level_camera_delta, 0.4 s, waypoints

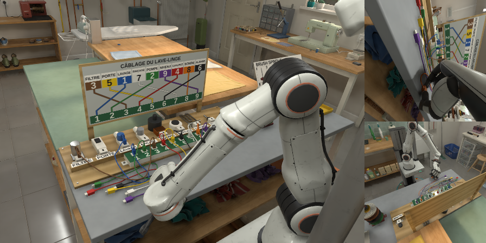R 31 723 711, 53 73 44, -57 -8 82, 2, tips 22 50 154, 26 82 156, 9 64 89, -14 61 80, -31 59 73. Base. Camera 727, 3 51 86, 100 -6 0

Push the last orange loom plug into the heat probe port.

R501502499528504460498t502506498i501492496m500500501r500500500l501500500 B500500500
